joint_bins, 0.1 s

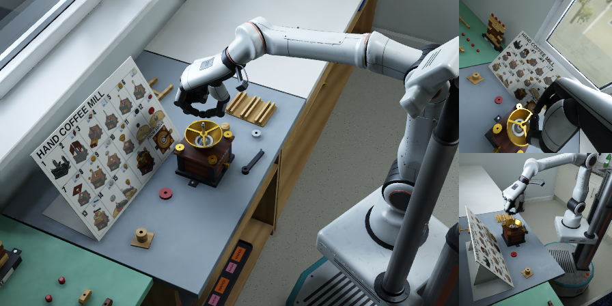R joints -25 -2 104 2 50 -38, 543 289 205, 0 1 -100, 75 66 1, 4, tips 24 47 155, 25 83 157, 9 62 94, -14 59 84, -31 58 76. Torso joints 346. Base. Camera -442 979 1389, 52 -42 -74, -63 -78 -1

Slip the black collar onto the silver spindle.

128 128 129 129 126 128 0 128 128 128 128 128 128 128 128 128 128 128 128 128 128 128 128 128 128 128
